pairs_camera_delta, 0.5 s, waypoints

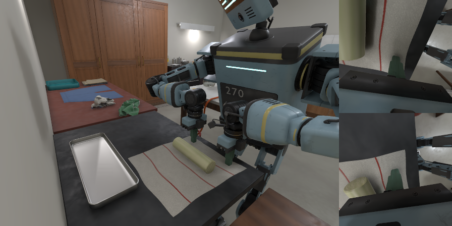R 114 125 785, 2 92 38, 82 -24 52, 0. L 227 186 638, 1 92 39, 81 -24 53, 0. Base. Camera 422, 1 -93 -38

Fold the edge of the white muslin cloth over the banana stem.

R: position x=+5 y=+0 z=+5 rotation rx=+0.3 ry=-0.1 rz=+0.2 grip=+22 | L: position x=+5 y=+1 z=+4 rotation rx=+0.0 ry=+0.0 rz=-0.2 grip=+22 | base forward=+0 left=+0 turn_left=+0.0
